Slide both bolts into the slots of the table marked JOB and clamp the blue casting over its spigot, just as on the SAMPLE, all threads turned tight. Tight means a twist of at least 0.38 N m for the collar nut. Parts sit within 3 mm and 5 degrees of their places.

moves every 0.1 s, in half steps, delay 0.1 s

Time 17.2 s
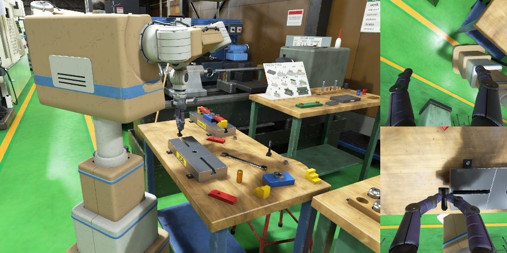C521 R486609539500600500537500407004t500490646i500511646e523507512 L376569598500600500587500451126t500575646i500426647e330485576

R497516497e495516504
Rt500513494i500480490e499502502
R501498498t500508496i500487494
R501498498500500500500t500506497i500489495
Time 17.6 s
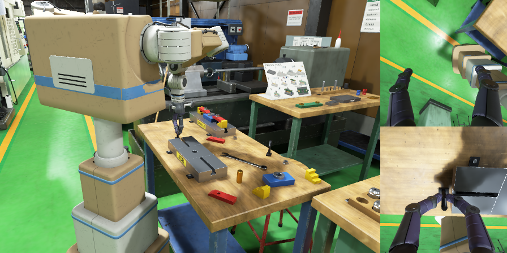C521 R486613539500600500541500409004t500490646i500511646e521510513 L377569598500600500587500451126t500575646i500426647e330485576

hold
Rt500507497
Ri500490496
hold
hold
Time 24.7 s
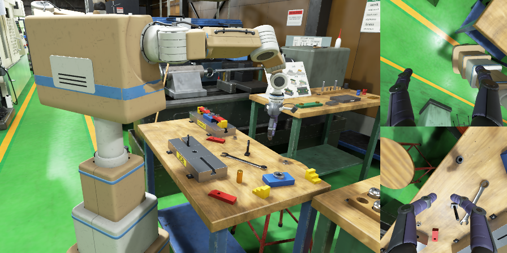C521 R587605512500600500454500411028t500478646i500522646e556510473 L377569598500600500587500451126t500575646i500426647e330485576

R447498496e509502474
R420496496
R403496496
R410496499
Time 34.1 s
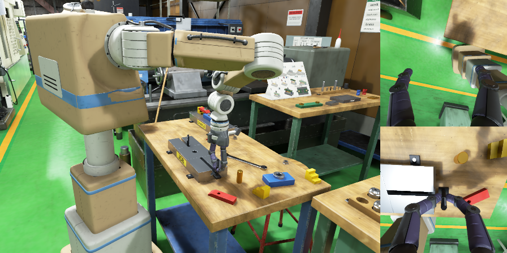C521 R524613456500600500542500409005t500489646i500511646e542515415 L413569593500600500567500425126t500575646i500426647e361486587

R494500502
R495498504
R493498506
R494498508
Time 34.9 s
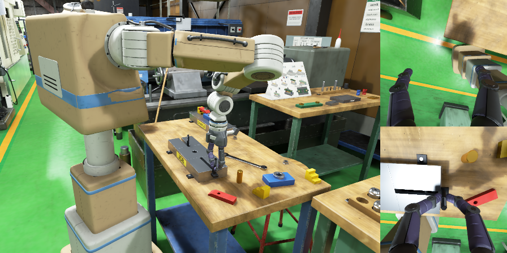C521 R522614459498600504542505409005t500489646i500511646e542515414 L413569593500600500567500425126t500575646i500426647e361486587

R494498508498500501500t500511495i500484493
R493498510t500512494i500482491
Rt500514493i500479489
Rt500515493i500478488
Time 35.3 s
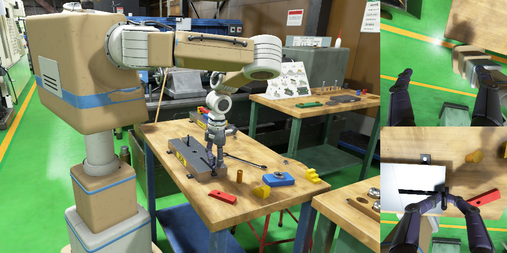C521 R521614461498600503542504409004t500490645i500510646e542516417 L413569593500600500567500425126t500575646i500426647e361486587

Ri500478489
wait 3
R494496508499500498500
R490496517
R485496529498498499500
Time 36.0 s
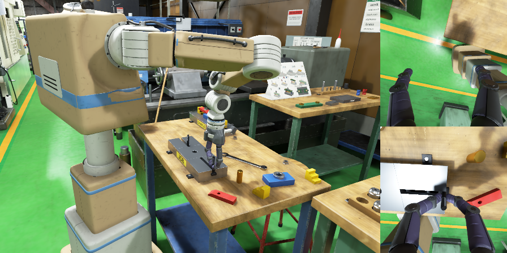C521 R520614462498600503542503409004t500490645i500510646e542516419 L413569593500600500567500425126t500575646i500426647e361486587

R481496537
R479496541
R477498544
R477498544
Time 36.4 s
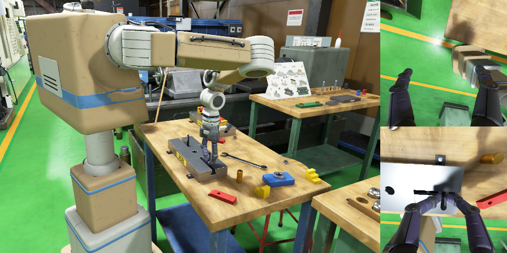C521 R517614470499600502543502410004t500490645i500510646e541516428 L413569593500600500567500425126t500575646i500426647e361486587

R477496544
R481496537499500498500e485496550
R485498529t500510496i500485493
R489496520499500498500t500506498i500491497
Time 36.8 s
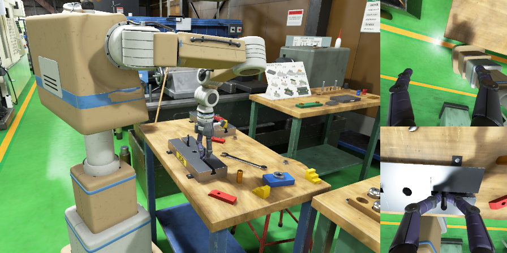C521 R513614479499600501543501410004t500490645i500510646e538517438 L412569593500600500567500425126t500575646i500426647e361486587

R491496513t500508497i500488495
R495498505498500501500t500510496i500486494
Rt500511495i500483492
Rt500513494i500481491
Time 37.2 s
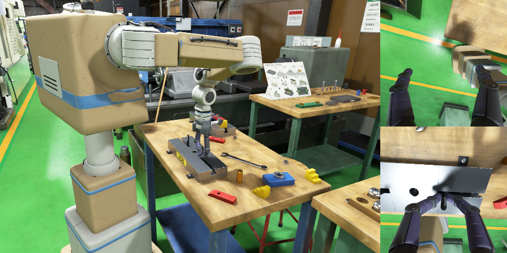C521 R511614482499600500543500410005t500490646i500511646e537517443 L412569593500600500567500425126t500575646i500426647e361486587

Rt500514493i500479489
Rt500515493i500478489
hold
hold
R501498496
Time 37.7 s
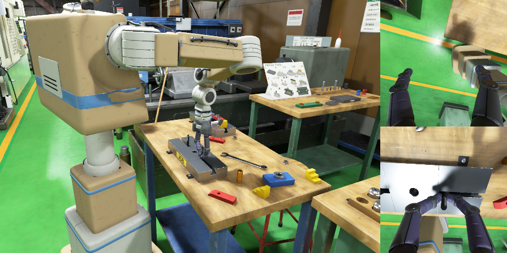C521 R511614482499600500543500410004t500490645i500511646e537517443 L412569593500600500567500425126t500575646i500426647e361486587

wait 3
R499500498t500507497i500488495
Rt500500499i500499500
Rt500498500i500502500
R499494496t500496500i500504500
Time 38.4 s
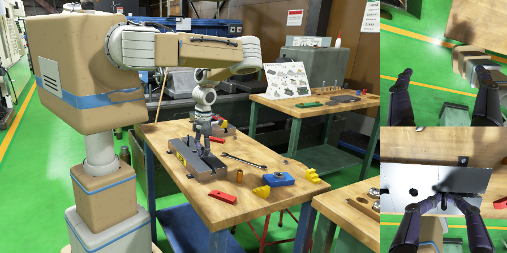C521 R511614481499600500543500409005t500489646i500511646e537517443 L412569593500600500567500425126t500575646i500426647e361486587

R501478496t500489501i500510500
R505456495502502499500t500484500i500515500
R518438482500512500500t500488500i500512500
R539430468499526498500i500507500
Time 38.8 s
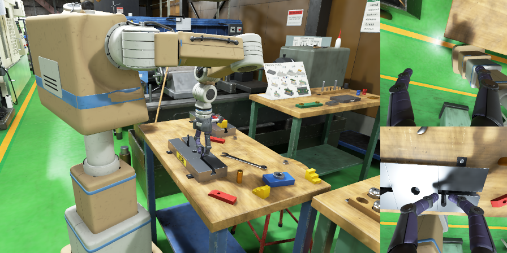C521 R512610481500600500542501409025t500479646i500520646e537514442 L413569593500600500567500425126t500575646i500426647e361486587

R562450449500548500500t500499500i500502500
R583476435500566500500
R594492428498580501500
R594498428498584501500
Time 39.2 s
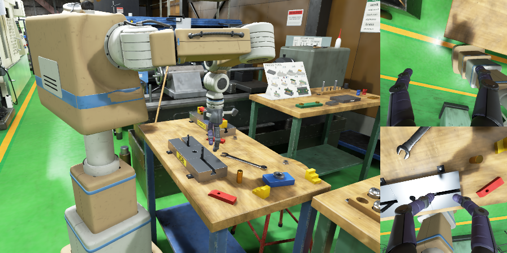C521 R523600472500600501512501401037t500473646i500526646e541508427 L412569593500600500567500425126t500575646i500426647e361486587

R588508431500580500500e503502422
R576520439499568498500
R551532460499552498500
R522540481499532498500
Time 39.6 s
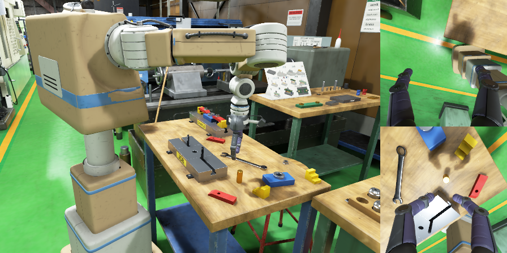C521 R542602459500600500458500409037t500473646i500526646e542509410 L413569593500600500567500425126t500575646i500426647e361485587

R505526495499516498500
R499508498
hold
hold
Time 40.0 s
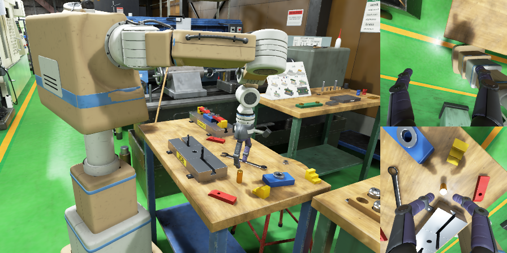C521 R545608456500600500445500417037t500473646i500526646e542512409 L413569593500600500567500425126t500575646i500426647e361485587

hold
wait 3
R496496501
hold
hold
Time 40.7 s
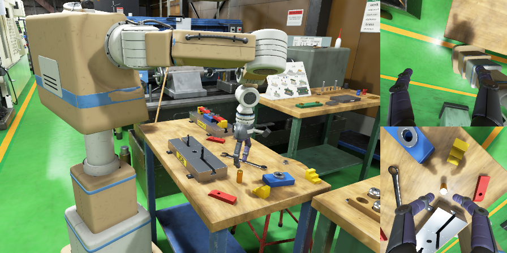C521 R544607456500600500445500416037t500473646i500526646e542512410 L413569593500600500567500425126t500575646i500426647e361485587

hold
R498518499
R496536501
R496548499
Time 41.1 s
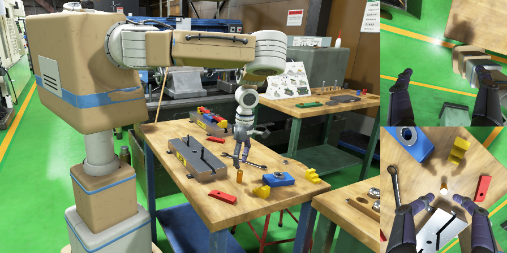C521 R544610457500600500445500417037t500473646i500526646e542512410 L413569593500600500567500425126t500575646i500426647e361485587

R498542499
R497528497
hold
R498498499
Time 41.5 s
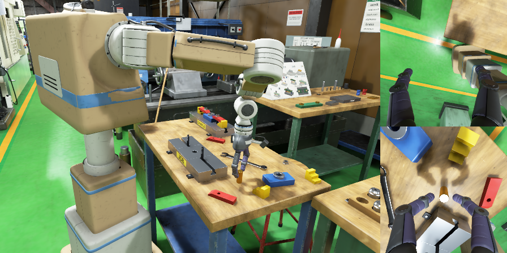C521 R544618457500600499445500416037t500473646i500526646e542517412 L413569593500600500567500425126t500575646i500426647e361485587

hold
Rt500506500i500494500
Rt500512500i500488500
Rt500512500i500488500
Rt500502499i500497499
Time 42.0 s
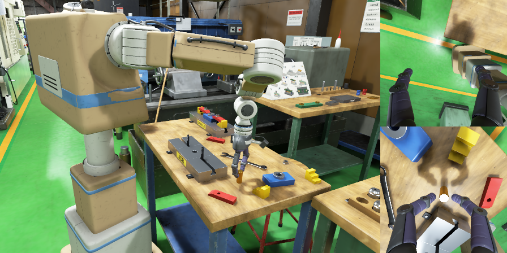C521 R544617457500600500445500416027t500478646i500522647e542518412 L413569593500600500567500425126t500575646i500426647e361485587

Rt500508497i500487495
Rt500515493i500477489
R499494498t500521491i500470485
R499474498i500472486
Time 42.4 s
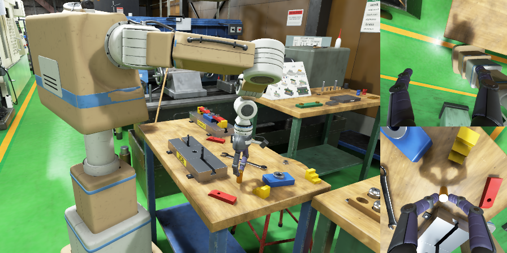C521 R544618457500600500445500416015t500484645i500515645e542518412 L413569593500600500567500425126t500575646i500426647e361485587

R498450499501496502500i500472486
R498418501500492500500t500514494i500480491
R493396504500486500500t500508497i500488496
R472394525500482500500t500510496i500485494e500434515
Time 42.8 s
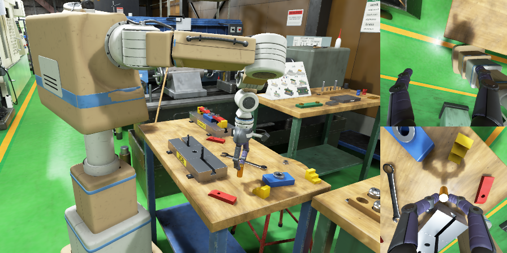C521 R544609457500600500447500415013t500485645i500515645e542513410 L413569593500600500567500425126t500575646i500426647e361485587

R447416548500478500500t500512495i500481492e496426553
R427446571498476501500t500515494i500478490e494438587
R415478582498476501500t500517493i500475488e488468605
R409494588500476500500t500519491i500473486e482490613
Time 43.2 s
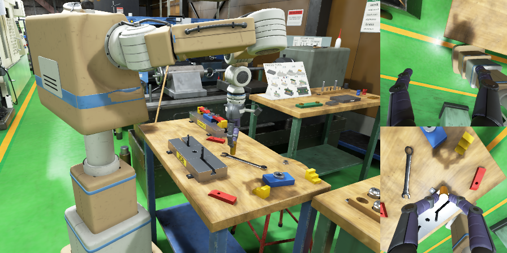C521 R535592466501600500460501408014t500485645i500515646e542500418 L413569593500600500567500425126t500575646i500426647e361486587

R408498587501476502500t500519491i500471485e476502611
R408498587501476502500e465500612
R410502584501476502500
R421526572502480499500
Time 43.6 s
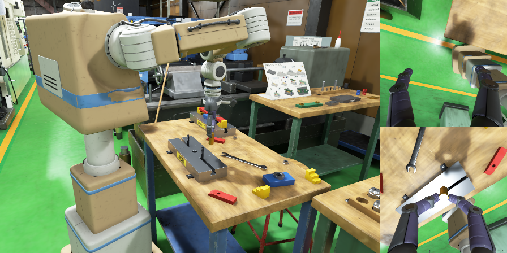C521 R517592484500600500476500403013t500485645i500515646e537498441 L413569593500600500567500425126t500575646i500426647e361486587

R439550557502482499500
R466562533502488501500
R488554510502492501500
R499532496
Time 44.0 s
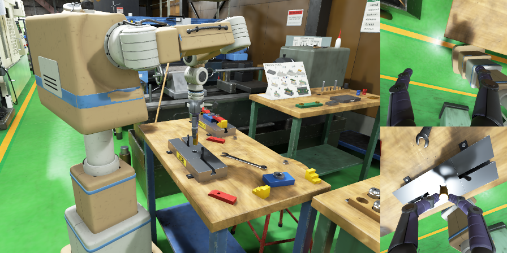C521 R504600497500600500489500401013t500485645i500515646e529505457 L412569593500600500567500425126t500575646i500426647e361486587

R501510496
hold
hold
hold
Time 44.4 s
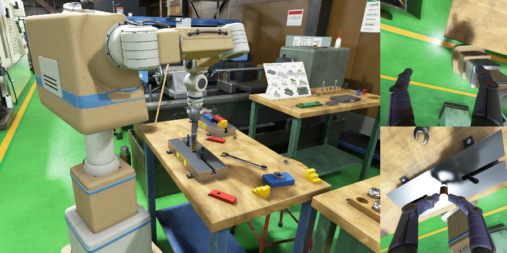C521 R504605497500600500490500400013t500485645i500515646e529508458 L412569593500600500567500425126t500575646i500426647e361486587

hold
R503496495
hold
hold
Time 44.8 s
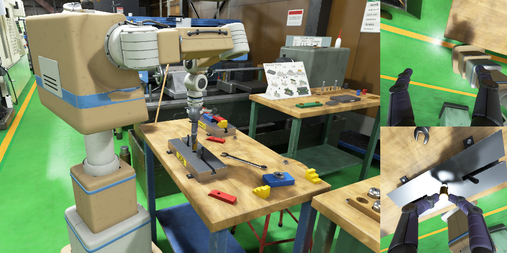C521 R504605497500600501490501400013t500485645i500515646e529508458 L412569593500600500567500426126t500575646i500426647e361486587

R501496496
hold
hold
R499498496
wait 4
R499502498498500501500
R499506498496500501500
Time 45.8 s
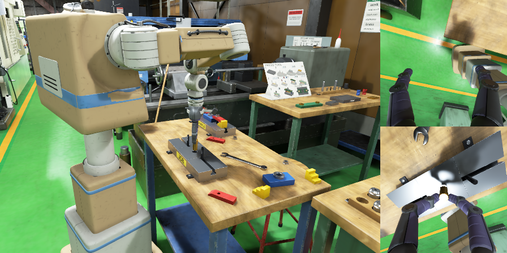C521 R504605497500600501490501400013t500485645i500515646e529508457 L412569593500600500567500425126t500575646i500426647e361486587

R499506498
R499504496
R499504496
R499504496
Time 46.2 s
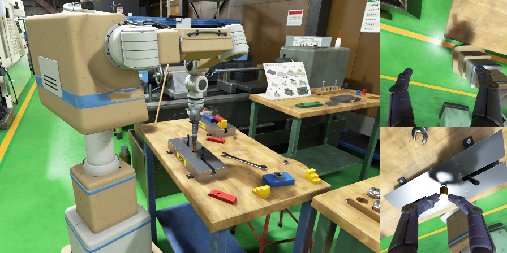C521 R504607497499600499490499400013t500485645i500515646e529509458 L412569593500600500567500425126t500575646i500426647e361486587

R499504496
R499506498
R499508498
R499510496
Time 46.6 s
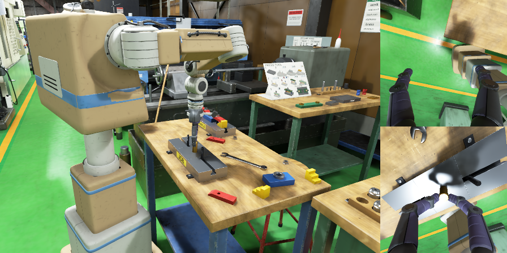C521 R504608497499600499490499400013t500485645i500515646e528510458 L412569593500600500567500425126t500575646i500426647e361486587

R499512496
R499512496
R501510496
R501504498
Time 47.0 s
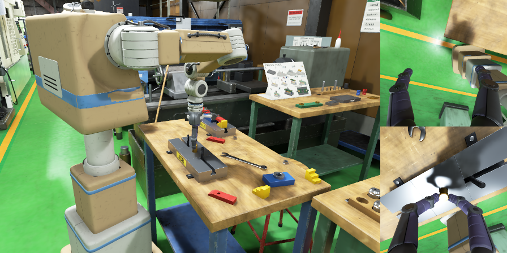C521 R504611497499600499490499400013t500485645i500515646e528512459 L412569593500600500567500425126t500575646i500426647e361486587

R501502498
hold
hold
R501500496t500510496i500485494
R501502496t500501500i500499500
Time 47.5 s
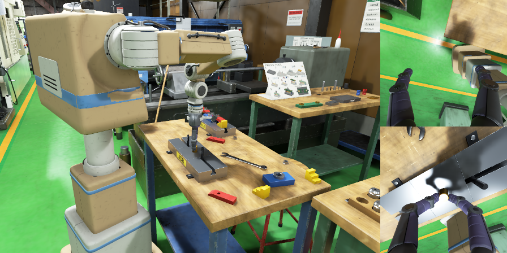C521 R504612497499600499490499400013t500485645i500515646e528513459 L412569593500600500567500425126t500575646i500426647e361486587

Rt500498500i500502500
R501496496t500496500i500504500
R501476496502502499500t500489500i500510500
R505454495504510499500t500475500i500523500
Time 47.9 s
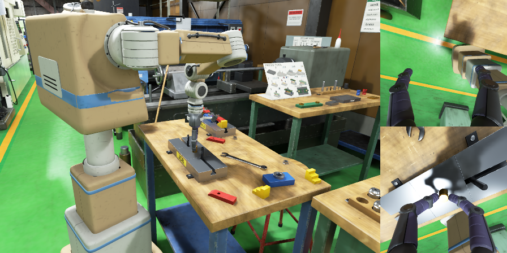C521 R504612497499600499490499400020t500481645i500518646e528513459 L413569593500600500567500425126t500575646i500426647e362486587

R528440482502534499500t500476500i500524500
R559440465500560500500t500484500i500518500
R586458453500580500500
R601482446500592500500e536490423
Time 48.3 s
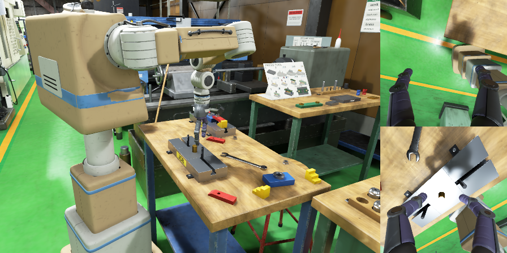C521 R512601493500600501462501408068t500457646i500542646e533507452 L412569593500600500567500425126t500575646i500426647e361486587

R604496441498600501500
R602498444498602501500
R595498446500602500500
R592498449499600498500
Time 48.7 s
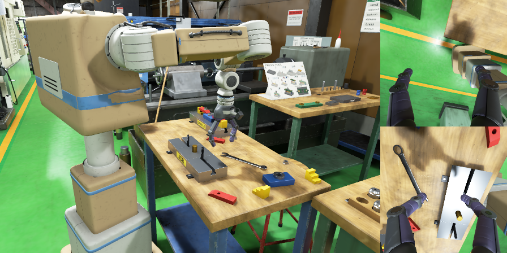C521 R533600482499600500411499454071t500456646i500543646e539506435 L413569593500600500567500426126t500575646i500426647e361486587

R592498449499602498500
R593498448499602498500e508498462
R590498449500600500500e503492474
R594496450499600498500
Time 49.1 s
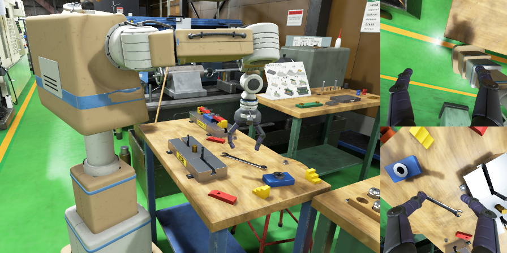C521 R552600471500600500403500524071t500456646i500543646e542508424 L413569593500600500567500425126t500575646i500426647e361486587

R599500445499602498500
R599506445499598498500
R588530450499592498500
R566554462499580498500
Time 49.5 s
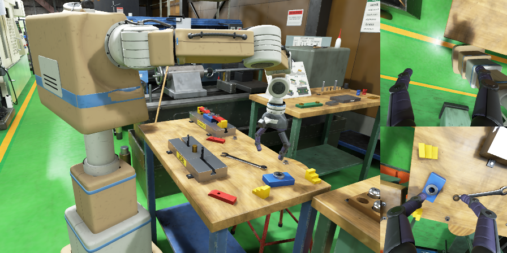C521 R573601460499600500443500582071t500456646i500543646e542510421 L413569593500600500567500425126t500575646i500426647e361485587

R538564479499562498500
R514556492499540498500
R498532501499518498500
R496510501501506498500
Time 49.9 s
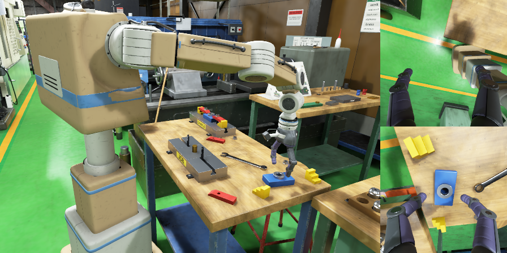C521 R580613456499600500479500598071t500456646i500543646e541519427 L413569593500600500567500425126t500575646i500426647e361485587

R496498499
hold
hold
hold
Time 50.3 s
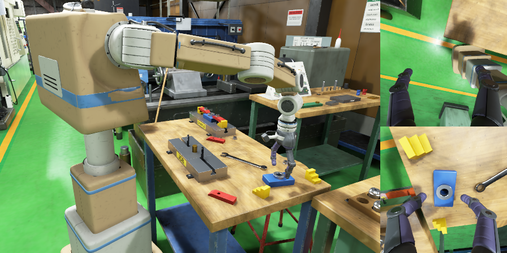C521 R580614457500600500480500598071t500456646i500543646e541520426 L413569593500600500567500425126t500575646i500426647e361485587

hold
hold
R494496500
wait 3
R496516499
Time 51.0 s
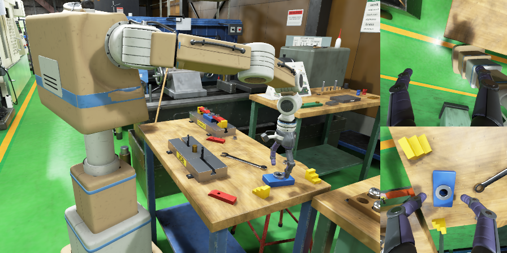C521 R579614457500600500480500598071t500456646i500543646e541520426 L413569593500600500567500425126t500575646i500426647e361485587

R494536500
R494546500
R496540499
R498524499
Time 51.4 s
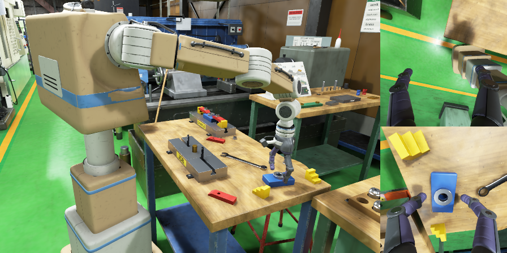C521 R579620457500600500480500598071t500456646i500543646e540524429 L413569593500600500567500425126t500575646i500426647e361485587

hold
hold
hold
Rt500512500i500488500
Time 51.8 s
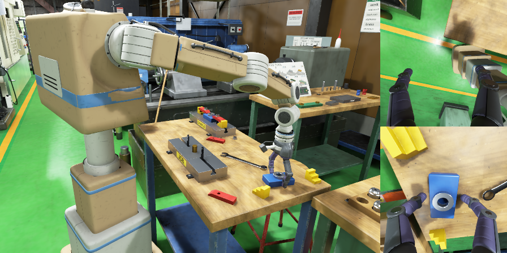C521 R579623457500600500480500598071t500456646i500543646e539527431 L413569593500600500567500425126t500575646i500426647e361485587

hold
Rt500512500i500488500
Rt500502500i500496500
R496498499t500511497i500484496
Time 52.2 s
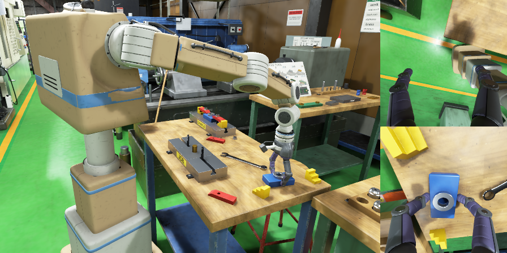C521 R579623457500600500480500598051t500466646i500533647e539527431 L413569593500600500567500425126t500575646i500426647e361485587

Rt500522493i500469489
Rt500529490i500461484
hold
R496484499500498500500t500531489i500459483
R496464499500494500500
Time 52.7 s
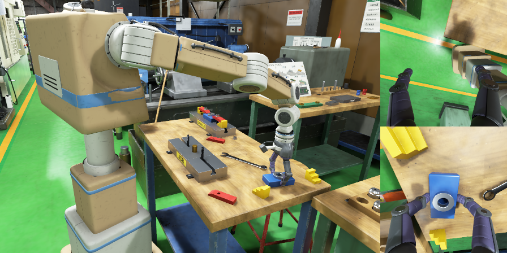C521 R579624457500600500480500598047t500467645i500531646e539527431 L413569593500600500567500425126t500575646i500426647e361485587

R498432499500486500500
R496400499500472500500t500529490i500459483
R479384506500458500500e512420470
R452390520500448500500t500528491i500460484
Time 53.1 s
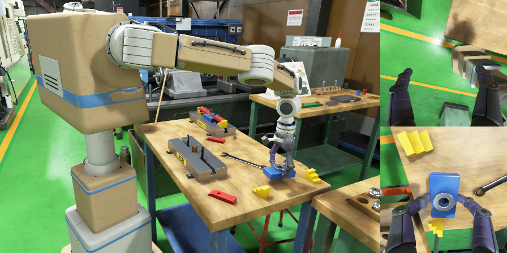C521 R579613457500600500470500595047t500468645i500532646e541519426 L413569593500600500567500425126t500575646i500426647e361485587

R423422535500444500500
R402456551500438500500t500527491i500461485
R393482555500434500500e497472520
R388492559501430502500i500462485e495474535
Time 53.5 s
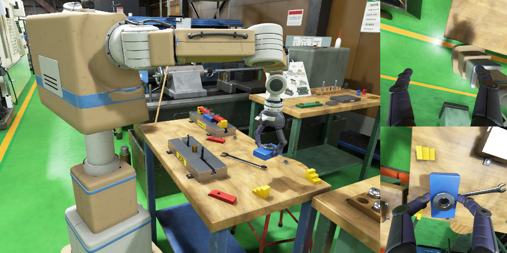C521 R566598464501600500435501576047t500468646i500532646e542508420 L413569592500600500567500425126t500575646i500426647e361485587

R385494558501428502500
R387494555499428502500
R387492555501430502500
R389492555501432502500
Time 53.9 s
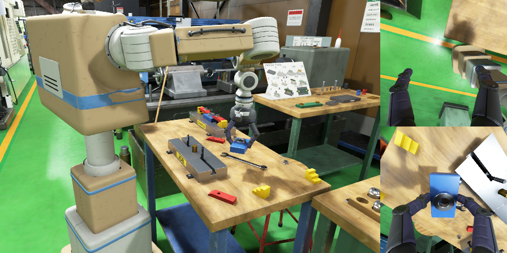C521 R544598476501600500406501535047t500468646i500532646e541505428 L413569593500600500567500425126t500575646i500426647e361486587

R391492554501436502500
R391492556500438500500e470492584
R391496556501442502500e461492588
R398500550501450502500
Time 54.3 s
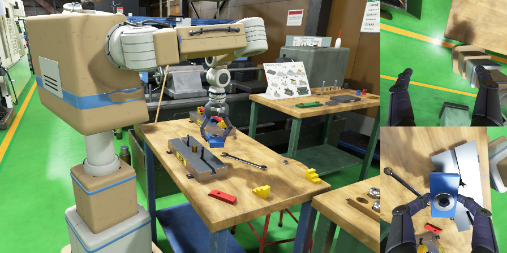C521 R521598488501600500401501489047t500468646i500532646e537504443 L413569593500600500567500425126t500575646i500426647e361486587

R417512538501462502500
R450524523500476500500
R479524508500486500500
R496510499
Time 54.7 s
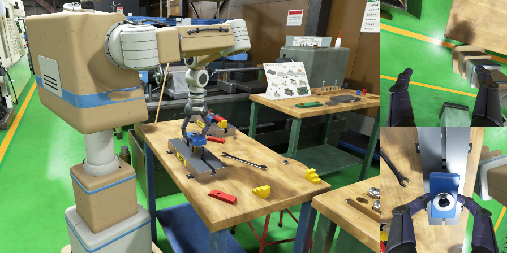C521 R504602497500600499408500461047t500468646i500532646e529506457 L412569593500600500567500425126t500575646i500426647e361486587

hold
hold
hold
hold
